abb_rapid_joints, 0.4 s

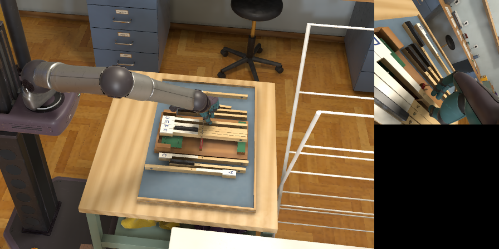R joints 22 70 45 78 -3 27 -104, 647 160 74, 33 2 -94, -4 100 1, 19, tips 15 29 124, 23 63 126, 6 63 125, -10 43 56, -22 42 51. Torso joints 723. Base. Camera 685 -1218 1456, -6 69 -72, 99 11 2
MoveAbsJ [22.2,70.0,45.0,78.1,-3.4,27.3,-103.7], vmax, fine, tool0;
g_MoveTo 18.7;
Set_thumb [14.8,29.1,123.9];
Set_index [22.5,62.9,125.9];
Set_middle [6.3,62.8,125.3];
Set_ring [-10.3,42.8,56.0];
Set_little [-22.1,42.1,50.9];
Set_torso [722.8];
Set_base [0.0,0.0,0.0];

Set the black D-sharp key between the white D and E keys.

MoveAbsJ [30.6,65.4,47.0,82.5,-3.0,33.0,-105.3], vmax, fine, tool0;
g_MoveTo 17.9;
Set_thumb [15.0,30.7,124.7];
Set_index [23.0,63.9,125.9];
Set_ring [-10.2,40.3,63.7];
Set_little [-21.1,40.0,56.7];
